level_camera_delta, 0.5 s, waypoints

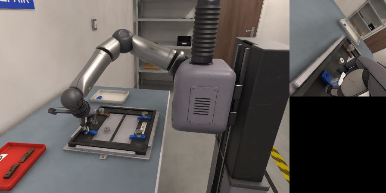R -227 432 670, 0 100 0, 18 0 98, 14, tips 13 20 105, 12 56 106, 6 38 54, -8 35 48. Base. Camera 458, 0 40 92, 100 0 0

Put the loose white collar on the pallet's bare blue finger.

R504470526500485500501t500499500i500502500m500499506r500498507
